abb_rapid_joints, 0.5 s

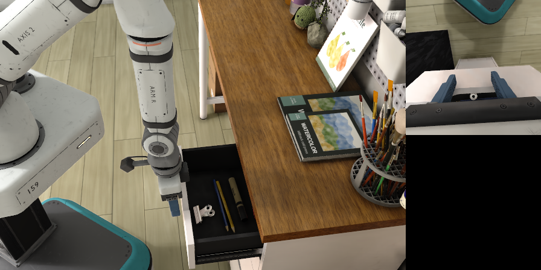R joints -27 45 135 -1 -4 -12, 383 162 76, 6 3 -100, -64 76 -1, 66. Torso joints 458. Camera 754 -302 905, -37 59 -72, 85 52 -1
MoveAbsJ [-26.5,45.2,135.0,-1.3,-4.0,-12.3], vmax, fine, tool0;
g_MoveTo 65.5;
Set_torso [457.7];

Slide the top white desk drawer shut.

MoveAbsJ [-26.8,48.2,133.1,-0.9,-4.9,-12.5], vmax, fine, tool0;
